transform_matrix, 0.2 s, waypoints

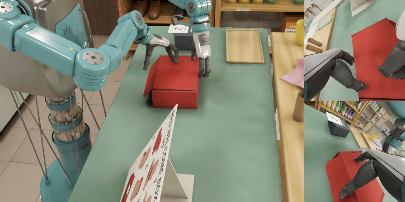R 430 59 957, -1 -2 -100, 76 65 -2, 96, tips 15 -12 123, 21 104 125, 4 109 126. L 567 86 936, -18 21 -96, -51 81 27, 74, tips 14 -2 125, 21 -91 126, 4 -91 125. Base. Camera 752 -1055 1690, -25 75 -62, 96 26 -7
right matrix: -0.649 0.761 -0.012 0.430 0.761 0.649 -0.016 0.059 -0.004 -0.019 -1.000 0.957; gripper: 0.096; thumb: 0.015 -0.012 0.123; index: 0.021 0.104 0.125; middle: 0.004 0.109 0.126
left matrix: -0.839 -0.513 -0.180 0.567 -0.542 0.813 0.210 0.086 0.039 0.274 -0.961 0.936; gripper: 0.074; thumb: 0.014 -0.002 0.125; index: 0.021 -0.091 0.126; middle: 0.004 -0.091 0.125
base: 0.000 0.000 0.000

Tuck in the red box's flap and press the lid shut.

right matrix: -0.668 0.731 0.138 0.417 0.744 0.656 0.123 0.058 -0.001 0.185 -0.983 0.954; thumb: 0.016 -0.012 0.123; index: 0.021 0.106 0.124; middle: 0.004 0.107 0.126
left matrix: -0.839 -0.515 -0.178 0.566 -0.543 0.814 0.207 0.086 0.038 0.270 -0.962 0.936; gripper: 0.073; thumb: 0.015 -0.003 0.124
